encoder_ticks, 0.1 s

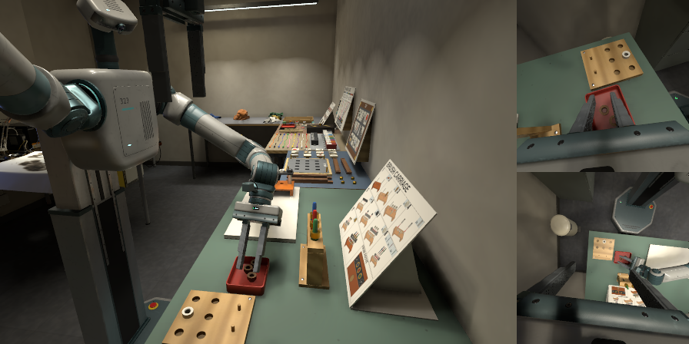R joints 135 58 -101 110 -58 108 -125, 463 -348 512, 0 0 -100, 0 100 0, 128. L joints 56 8 -75 89 71 -64 155, 529 -205 61, -8 -59 -80, -99 13 0, 36. Torso joints 761. Base. Camera 698 -831 528, -20 93 -30, 98 20 -3
3587,2708,903,3296,1391,3277,622,128,2688,2137,1191,3064,2854,1322,3808,36,761,0,0,2048

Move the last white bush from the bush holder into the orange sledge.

3587,2709,903,3297,1391,3277,622,128,2681,2135,1206,3090,2866,1333,3809,36,761,0,0,2048
